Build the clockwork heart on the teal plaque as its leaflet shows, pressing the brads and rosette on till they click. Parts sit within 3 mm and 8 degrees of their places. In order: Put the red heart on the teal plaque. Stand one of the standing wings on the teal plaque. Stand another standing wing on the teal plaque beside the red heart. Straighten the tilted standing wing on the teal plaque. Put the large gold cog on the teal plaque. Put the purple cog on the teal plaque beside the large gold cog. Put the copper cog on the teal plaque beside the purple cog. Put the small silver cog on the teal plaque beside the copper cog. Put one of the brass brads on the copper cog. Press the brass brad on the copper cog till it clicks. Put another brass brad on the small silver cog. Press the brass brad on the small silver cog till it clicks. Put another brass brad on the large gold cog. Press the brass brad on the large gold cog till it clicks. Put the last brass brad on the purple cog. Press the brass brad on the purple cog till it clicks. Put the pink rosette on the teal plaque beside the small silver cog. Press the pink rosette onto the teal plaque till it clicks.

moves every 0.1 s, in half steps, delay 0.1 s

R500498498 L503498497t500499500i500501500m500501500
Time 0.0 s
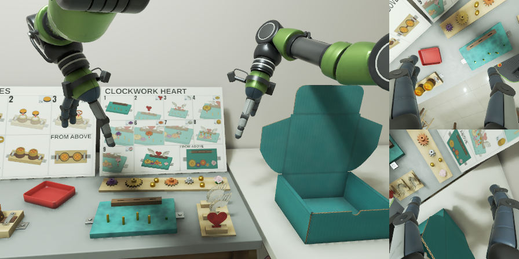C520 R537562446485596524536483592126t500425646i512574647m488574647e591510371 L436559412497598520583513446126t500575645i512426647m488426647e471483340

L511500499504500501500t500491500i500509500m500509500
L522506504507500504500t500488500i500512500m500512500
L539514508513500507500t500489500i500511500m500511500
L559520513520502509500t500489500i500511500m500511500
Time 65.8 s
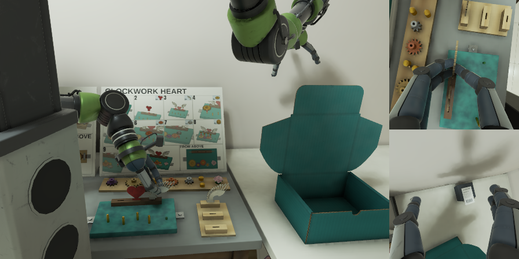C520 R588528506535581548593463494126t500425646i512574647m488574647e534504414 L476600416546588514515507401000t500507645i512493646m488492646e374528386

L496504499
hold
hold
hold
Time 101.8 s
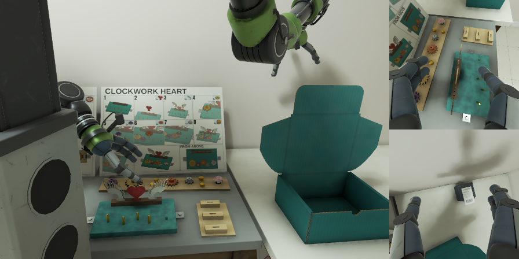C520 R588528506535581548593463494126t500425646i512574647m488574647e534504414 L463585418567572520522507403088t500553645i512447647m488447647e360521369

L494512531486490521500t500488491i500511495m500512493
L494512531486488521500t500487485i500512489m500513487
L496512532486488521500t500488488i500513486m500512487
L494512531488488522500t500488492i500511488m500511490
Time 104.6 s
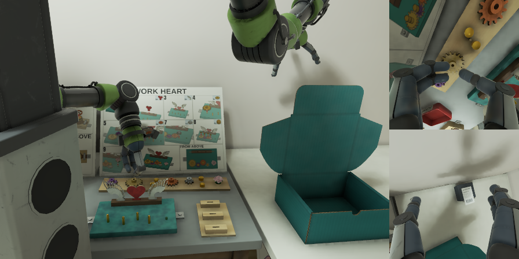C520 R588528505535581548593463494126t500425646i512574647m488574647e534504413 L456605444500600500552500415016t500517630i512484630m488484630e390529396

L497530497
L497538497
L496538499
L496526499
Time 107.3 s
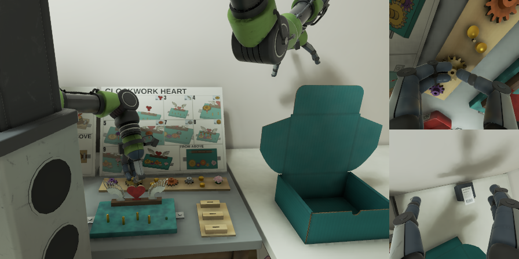C520 R588528506535581548593463494126t500425646i512574647m488574647e534504413 L456610443500600500552500415007t500512629i512488630m488488630e391529397

L497402462496506499500
L496398437496514499500
L493404416498522501500
L493420399500532500500
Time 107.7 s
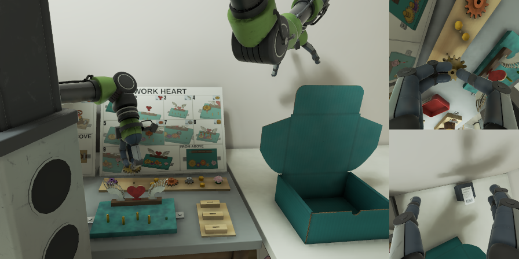C520 R588528505535581548593463494126t500425646i512574647m488574647e534504413 L456596437501600499549499413007t500512629i512488630m488488630e387529393

L493434391502538499500
L494454389505542497500
L491472390505544497500
L488490394505546497500
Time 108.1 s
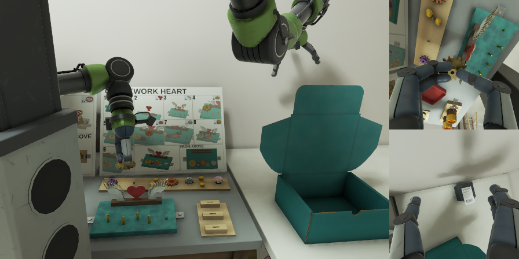C520 R588528505535581548593463494126t500425646i512574647m488574647e534504413 L455586421501600501530501405007t500512629i512488630m488488630e379528387

L485504399502546499500
L479520404500546500500
L476536409498546501500
L475560421495540503500
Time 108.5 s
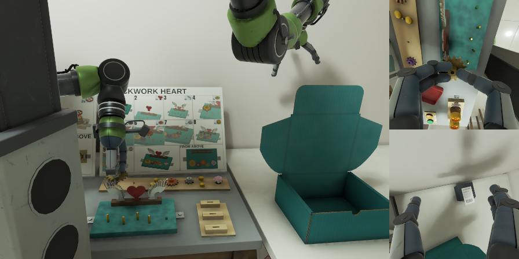C520 R588528505535581548593463494126t500425646i512574647m488574647e534504414 L453587405502600503505503400007t500512629i512488630m488488630e372527387

L477582436495534503500
L482586458496522501500
L487576478
L492550490498506500500
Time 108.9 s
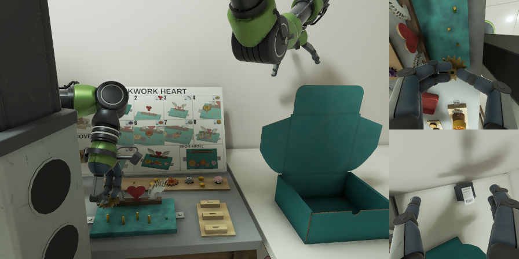C520 R588528505535581548593463494126t500425646i512574647m488574647e534504414 L449600395500600500487500401007t500512629i512488630m488488630e370527389

hold
hold
hold
hold
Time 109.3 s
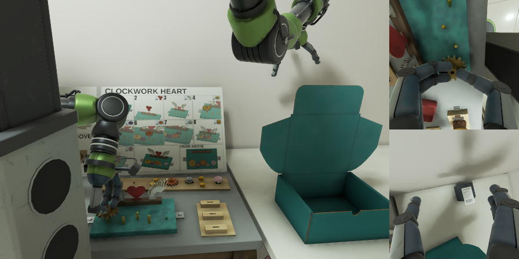C520 R588528505535581548593463494126t500425646i512574647m488574647e534504414 L449603394501600500486500401007t500512629i512488630m488488630e370527389

L498500500
L498502500500508500500
L498506500500514500500
L500510498500514500500
L500512498
L499514498
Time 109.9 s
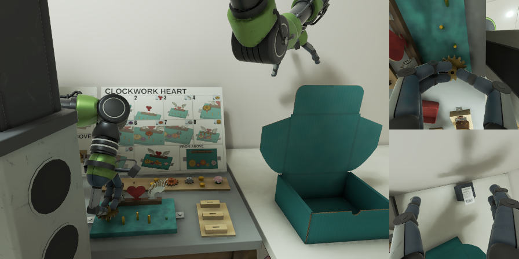C520 R588528505535581548593463494126t500425646i512574647m488574647e534504414 L449604395501600500481500402007t500512629i512488630m488488630e371528390

L498514500
L498514500
L498516500
L498516500
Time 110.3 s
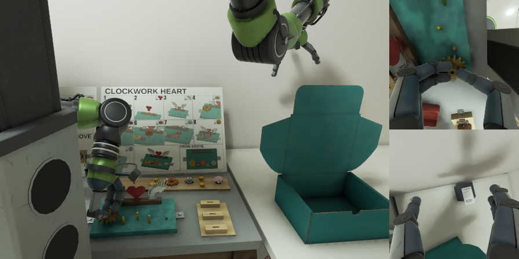C520 R588528505535581548593463494126t500425646i512574647m488574647e534504414 L449606394500600500479500402007t500512629i512488630m488488630e372528390

L499516498
L499514498
L499514498
hold
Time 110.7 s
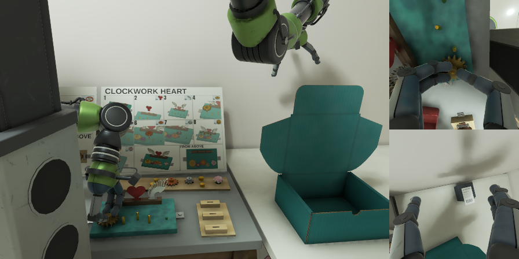C520 R588528506535581548593463494126t500425646i512574647m488574647e534504414 L449609394500600500479500402007t500512629i512488630m488488630e373528390

hold
L498502500
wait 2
Lt500499500
Lt500500501i500500501m500500501
Lt500502500i500498500m500498500
Lt500503500i500497500m500497500
Lt500504500i500497500m500497500
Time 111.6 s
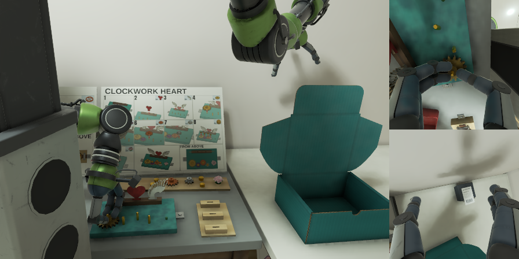C520 R588528505535581548593463494126t500425646i512574647m488574647e534504414 L449610394500600500479500402007t500512629i512488631m488487631e373528390

Li500498500
hold
Lt500502501
L499488498t500502501
L499466498
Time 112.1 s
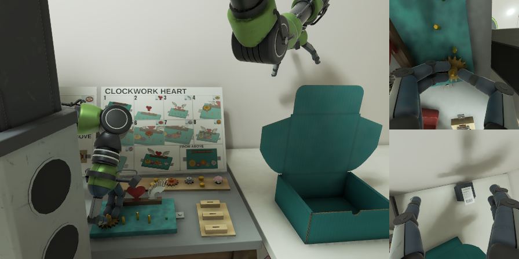C520 R588528506535581548593463494126t500425646i512574647m488574647e534504414 L449610395500600500479500402013t500515628i512485630m488485630e373528390

L497434495502502499500t500502501
L495404488503506497500t500501500
L492394500503498495500
L488404524504484493500i500499500
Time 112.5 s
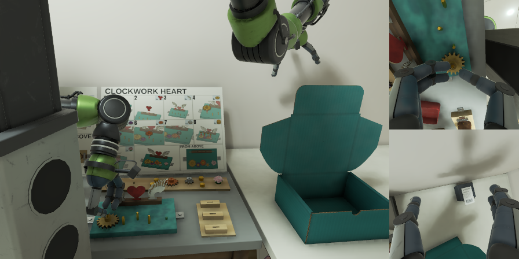C520 R588528506535581548593463494126t500425646i512574647m488574647e534504414 L449602394501600500478501402015t500517630i512485630m488485630e371527390

L484426554503468495500
L483450572503458497500
L482470584502452499500
L481482590502450500500
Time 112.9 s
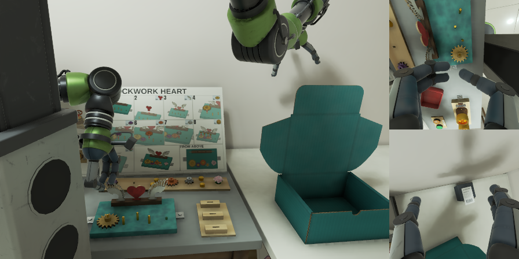C520 R588528505535581548593463494126t500425646i512574647m488574647e534504414 L447589400504600502491503400015t500517629i512484630m488485630e366526386

L479494596502448500500
L479502604500448500500
L479514612500448502500
L478524625498448501500
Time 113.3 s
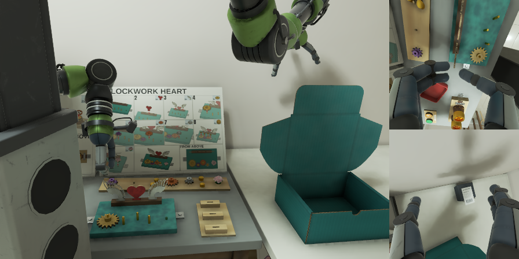C520 R588528505535581548593463494126t500425646i512574647m488574647e534504414 L444587417503600503522502402016t500517629i512484630m488485630e371527380

L476542624497452503500
L475562620497458503500
L478578593497468503500
L483582560499478504500
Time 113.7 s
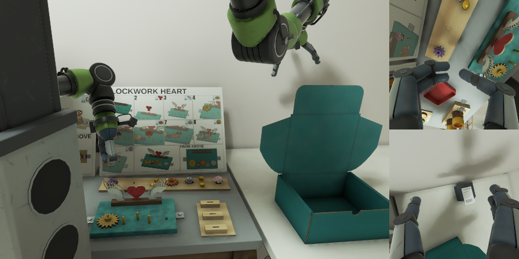C520 R588528505535581548593463494126t500425646i512574647m488574647e534504414 L442593435502600501544500410016t500517629i512484630m488485630e379528382

L488568530
L493542511
hold
hold
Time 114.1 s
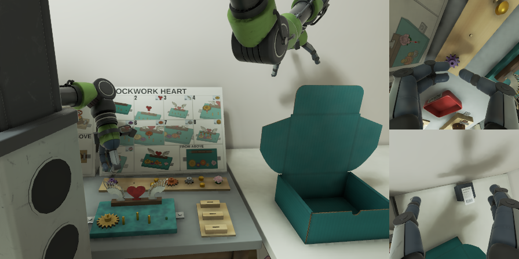C520 R588528506535581548593463494126t500425646i512574647m488574647e534504413 L440604442500600500552500415016t500517629i512484630m488485630e384529387

hold
hold
L498514500498500500500
L499530498
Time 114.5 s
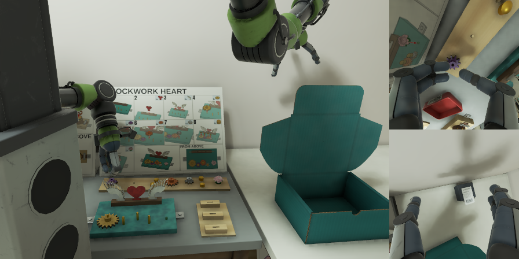C520 R588528505535581548593463494126t500425646i512574647m488574647e534504413 L440605443500600501552501415016t500517629i512484630m488485630e384529387

L499540498
L499538498
L499526498
L498514500
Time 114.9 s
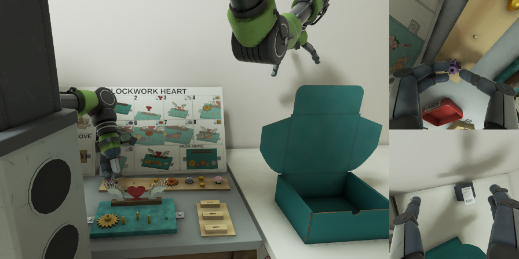C520 R588528506535581548593463494126t500425646i512574647m488574647e534504413 L440610442500600500552500415016t500517629i512484630m488485630e385529388

hold
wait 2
Lt500496500i500504500m500504500
Lt500495500i500505500m500505500
hold
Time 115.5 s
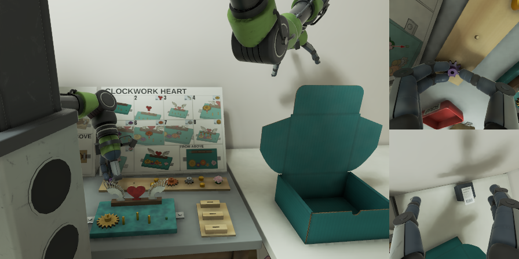C520 R588528505535581548593463494126t500425646i512574647m488574647e534504413 L440612443500600500552500415015t500516629i512485630m488485630e385529389

Lt500495500i500505500m500505500
Lt500500501i500501500m500502500
Lt500498499i500502499m500501499
Lt500498498i500502498m500501498
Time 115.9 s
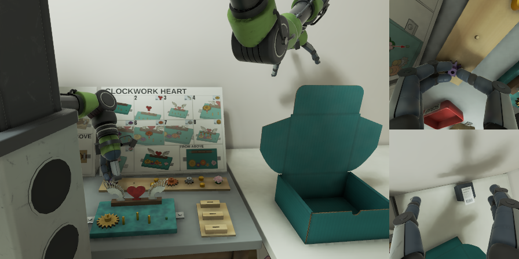C520 R588528506535581548593463494126t500425646i512574647m488574647e534504413 L440612443500600500552500415007t500512630i512488631m488489631e385529389

Lt500498498
Lm500501499
Lt500499499
hold
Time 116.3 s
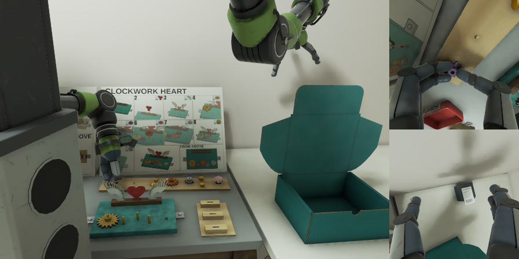C520 R588528506535581548593463494126t500425646i512574647m488574647e534504413 L440612442500600500552500415007t500512629i512488631m488489630e385529389

hold
L499504498
L499508498
L498510500
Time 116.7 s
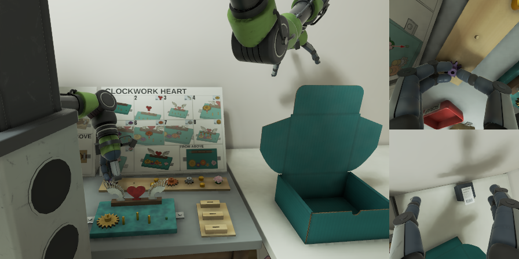C520 R588528506535581548593463494126t500425646i512574647m488574647e534504413 L440612442500600500552500415007t500512629i512489630m488489630e385529389

L498506500
L498502500m500502499
L498492500
L499472498
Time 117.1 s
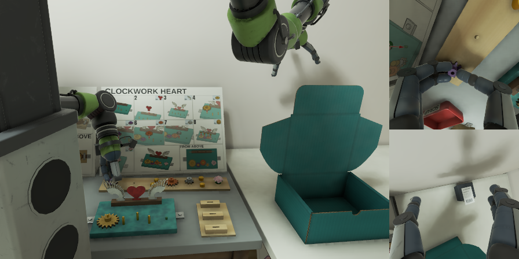C520 R588528505535581548593463494126t500425646i512574647m488574647e534504413 L440612442500600500552500415007t500512628i512488630m488488630e385529389

L501448494
L510420476500506498500
L520404456500514498500
L531404427503524497500
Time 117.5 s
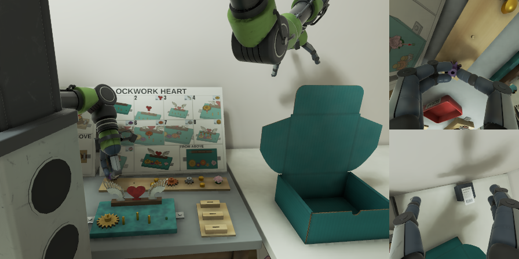C520 R588528506535581548593463494126t500425646i512574647m488574647e534504414 L440606442500600500552500415007t500513629i512489630m488489630e384529387

L540412409503532497500
L544422394501538494500
L548432386501540494500
L548452378499544496500
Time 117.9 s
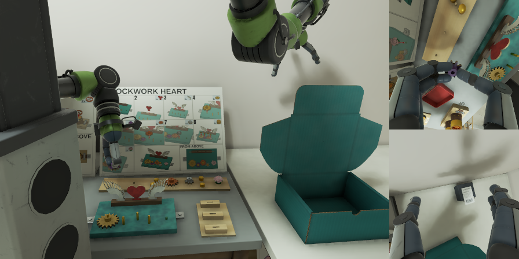C520 R588528505535581548593463494126t500425646i512574647m488574647e534504413 L446591429502600502538501408007t500513629i512489630m488489630e378528383

L547474372499546498500
L544504371498546500500
L541530374497544503500
L535560389497538503500
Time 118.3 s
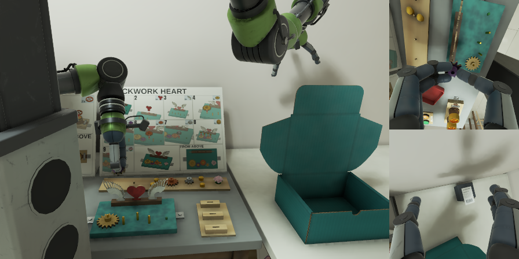C520 R588528505535581548593463494126t500425646i512574647m488574647e534504414 L455586407504600501512501401007t500513629i512489630m488489630e373528387

L528582408499530506500
L518588439499520504500
L509580463500512502500
L502554484
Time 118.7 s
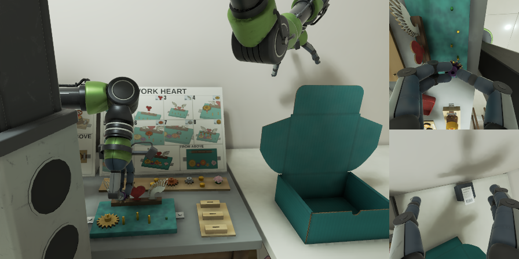C520 R588528505535581548593463494126t500425646i512574647m488574647e534504414 L459596395501600501497501400007t500513629i512489630m488489630e376528391

hold
L497510497
hold
hold
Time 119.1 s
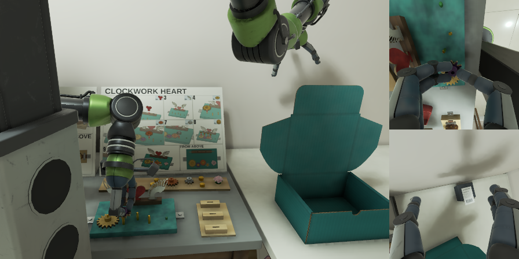C520 R588528506535581548593463494126t500425646i512574647m488574647e534504414 L459603393500600501494501400007t500513629i512489630m488489630e378529392

hold
L498502500
L498506500500496500500
L498508500
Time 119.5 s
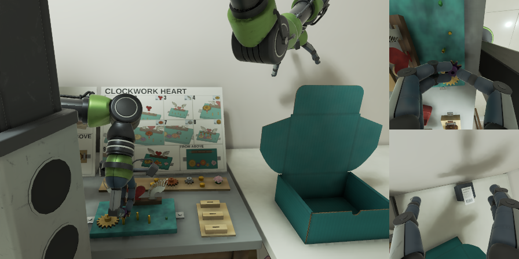C520 R588528505535581548593463494126t500425646i512574647m488574647e534504414 L459603393500600500494500400007t500513629i512489630m488489630e377528392

L496512499500496500500
L498514500
L498514500
L498514500
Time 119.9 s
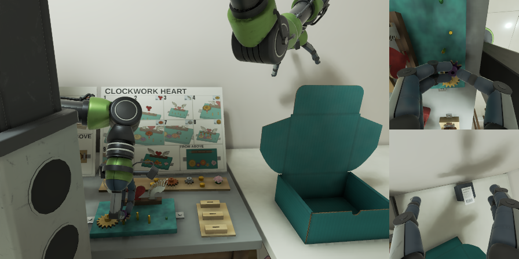C520 R588528505535581548593463494126t500425646i512574647m488574647e534504414 L459605393500600500496500400007t500513629i512489630m488489630e377528392

L499514498
L499516498
L499516498
L498516500
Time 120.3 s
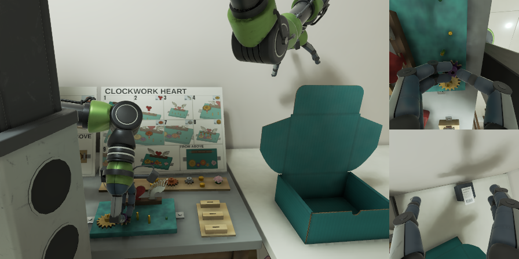C520 R588528505535581548593463494126t500425646i512574647m488574647e534504414 L459608393500600500496500400007t500513629i512489630m488489630e378529392

L498514500
L498512500
hold
hold
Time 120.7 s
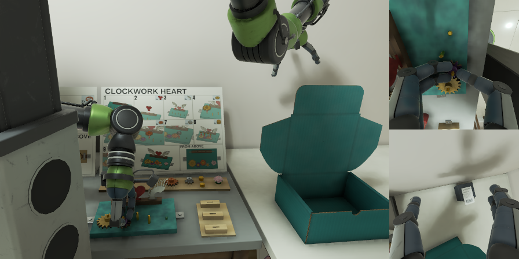C520 R588528505535581548593463494126t500425646i512574647m488574647e534504414 L459610393500600500496500400007t500512628i512489630m488489630e379529392

L498500500
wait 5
Lt500499500i500501499
Lt500499500i500501500m500501500
Lt500501500i500499500m500499500
Lt500503500i500497500m500497500
hold
hold
L499492498t500502500
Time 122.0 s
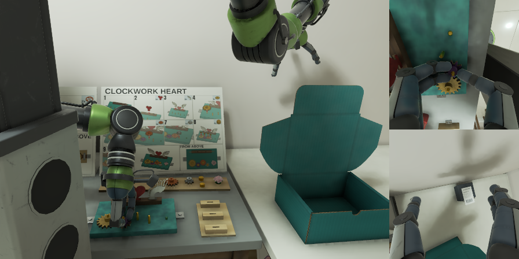C520 R588528505535581548593463494126t500425646i512574647m488574647e534504414 L459610393500600500496500400011t500514628i512487630m488487630e379529392

L499472498
L502444500i500499500m500499500
L512416511500496498500t500500501
L527400530501490496500t500500501
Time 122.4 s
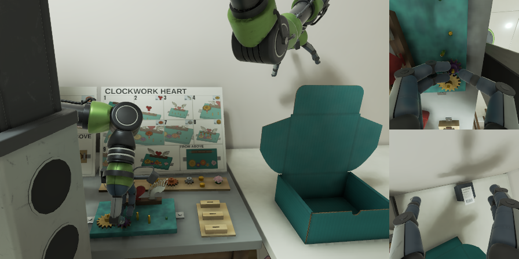C520 R588528506535581548593463494126t500425646i512574647m488574647e534504414 L459607393500600500496500400013t500516628i512486630m488486630e378529392

L545402559501482496500
L559416585501474496500m500499500
L563440609500468498500t500501500
L563460624500464498500
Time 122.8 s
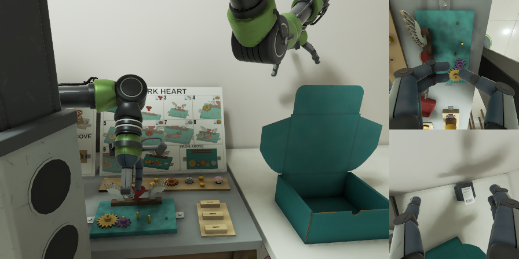C520 R588528505535581548593463494126t500425646i512574647m488574647e534504414 L465592400503600501504500400014t500516629i512485630m488485630e381529392

L559484631500462500500
L556502634500462502500
L552520635499462504500
L549536632499464504500
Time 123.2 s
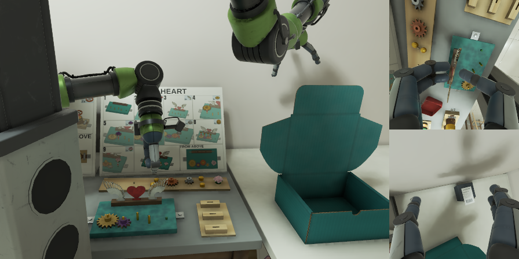C520 R588528506535581548593463494126t500425646i512574647m488574647e534504413 L477588423502600500527499404015t500517629i512485630m488484630e397529399

L541556620500470502500
L532572601500476502500
L518580567502484500500
L507572537502490500500
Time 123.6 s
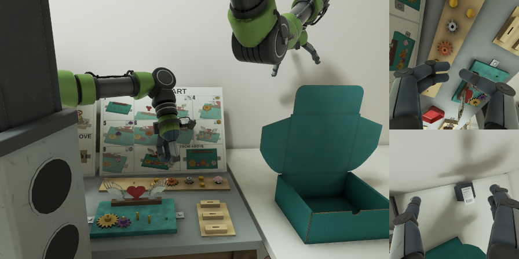C520 R588528506535581548593463494126t500425646i512574647m488574647e534504413 L483596440500600499541499409015t500517629i512485630m488484630e406527407

L501548513
hold
hold
hold
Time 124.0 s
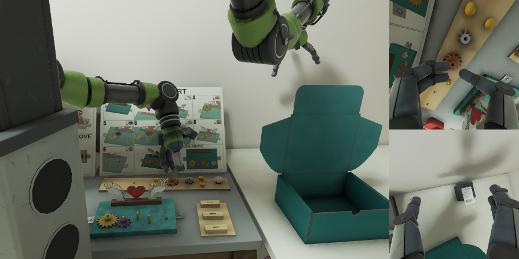C520 R588528506535581548593463494126t500425646i512574647m488574647e534504413 L484605445500600499545499411015t500517629i512485630m488484630e410525411

L496500499
hold
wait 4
L498514500
L498528500
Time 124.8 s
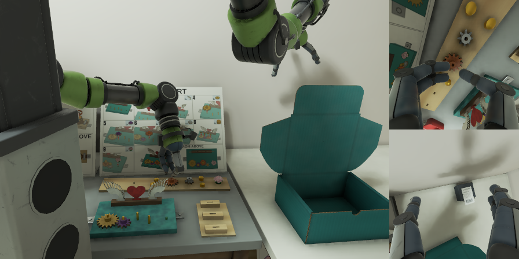C520 R588528505535581548593463494126t500425646i512574647m488574647e534504413 L484605445500600500545500411015t500517629i512485630m488484630e410525410

L498536500
L498534500
L498524500
hold
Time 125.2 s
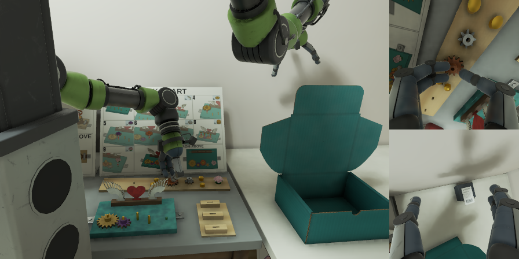C520 R588528506535581548593463494126t500425646i512574647m488574647e534504413 L484610445500600499545500411015t500517629i512485630m488484630e411525412

hold
hold
hold
Lt500495500i500505500m500505500
hold
